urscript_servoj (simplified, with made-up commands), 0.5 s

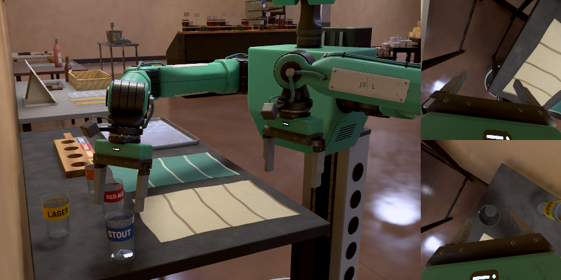R joints 91 3 -87 61 -99 80 -147, 739 76 981, 24 12 -96, 43 -90 0, 87. L joints 100 63 -86 125 101 -98 63, 456 281 1030, 0 0 -100, 0 -100 0, 110. Torso joints 591. Base. Camera 1111 812 1330, -62 -74 -27, -77 64 -1
right: servoj([1.5962, 0.0510, -1.5152, 1.0562, -1.7197, 1.4020, -2.5730])
right: rq_move(54)
left: servoj([1.7456, 1.0968, -1.5040, 2.1788, 1.7628, -1.7052, 1.0980])
left: rq_move(0)
set_torso([0.591])
set_base([0.000, 0.000, 0.0000])

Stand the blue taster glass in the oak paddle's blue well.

right: servoj([1.5340, 0.0124, -1.5482, 0.9882, -1.7523, 1.3342, -2.5936])
set_base([0.000, 0.000, 0.0003])
